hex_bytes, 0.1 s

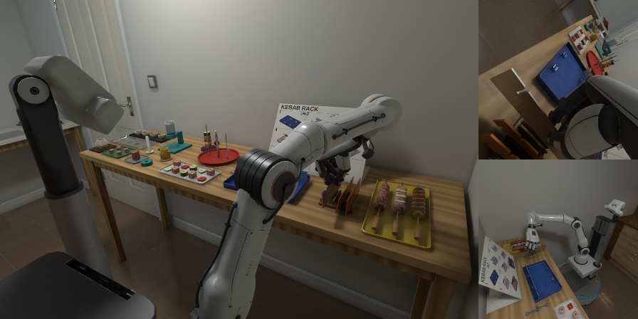R 296 446 839, 22 94 25, -86 6 50, 0, tips 23 56 176, 38 74 178, 6 75 177, -17 69 172, -39 73 155. Base. Camera 529, -3 38 92, 100 7 0

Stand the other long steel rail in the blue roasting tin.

7FA8DB7798238048E6FEE800800800800800800800800800800800800800800800800800800
